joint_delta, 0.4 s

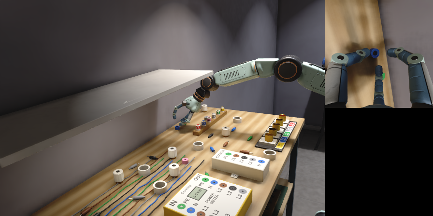R joints -5 48 49 20 35 27, 789 123 53, 59 26 -76, 70 -63 33, 41, tips 0 -29 147, 24 14 147, -25 14 146. Torso joints 164. Base. Camera 114 1143 514, 58 -76 -30, -81 -58 -9

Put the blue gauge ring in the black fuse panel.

R495546437482512525499t500499500i500500500m500500500 B500500500
